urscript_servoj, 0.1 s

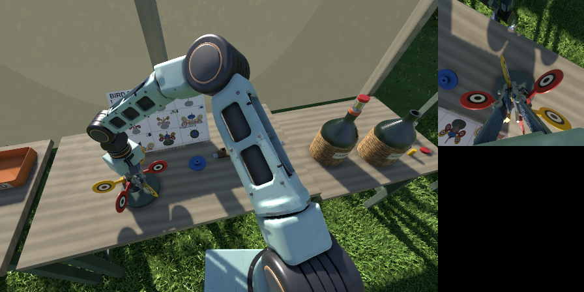R joints -20 57 48 92 -48 57 -150, 355 422 127, -3 -3 -100, -82 57 1, 5. Torso joints 441. Base. Camera -3 135 772, 63 0 -77, -1 -100 0
servoj([-0.3559, 1.0007, 0.8399, 1.5989, -0.8405, 0.9878, -2.6234])
rq_move(247)
set_torso([0.441])
set_base([0.000, 0.000, 0.0000])

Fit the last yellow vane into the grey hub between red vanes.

servoj([-0.3583, 1.0070, 0.8356, 1.5976, -0.8444, 0.9819, -2.6213])
rq_move(224)
